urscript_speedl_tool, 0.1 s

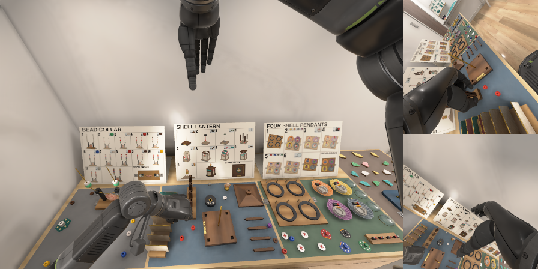R -21 97 354, 0 100 0, -5 0 100, 96, tips 15 -12 123, 21 106 124, 4 106 125, -13 107 122, -28 104 102. L -73 560 240, -2 98 19, -99 0 -10, 11, tips 15 -28 124, 15 -65 125, 6 -44 73, -10 -40 66, -21 -39 59. Base. Head -3 36. Camera 676, 0 60 80, 100 0 0

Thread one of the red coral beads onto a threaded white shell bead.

speedl(in_tool([0.000, 0.000, 0.000, 0.00, 0.00, 0.00]), a=5) # right
rq_move(0) # right
set_thumb([0.000, 0.000, 0.000]) # right
set_index([0.000, 0.000, 0.000]) # right
set_middle([0.000, 0.000, 0.000]) # right
set_ring([0.000, 0.000, 0.000]) # right
set_little([0.000, 0.000, 0.000]) # right
speedl(in_tool([0.033, -0.085, 0.135, 0.12, -0.12, 0.59]), a=5) # left
rq_move(222) # left
set_thumb([0.000, 0.000, 0.000]) # left
set_index([0.000, 0.000, 0.000]) # left
set_middle([0.000, 0.000, 0.000]) # left
set_ring([0.000, 0.000, 0.000]) # left
set_little([0.000, 0.000, 0.000]) # left
set_base([0.000, 0.000, 0.00])
set_head([0.00, 0.00])
